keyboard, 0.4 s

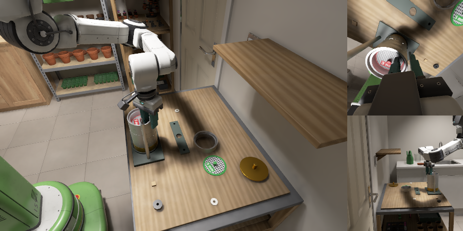R -96 480 493, 0 100 0, 82 0 -58, 30. Base. Camera 658, -1 67 74, 100 2 0

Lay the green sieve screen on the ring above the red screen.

> d37 r24 s13 z8
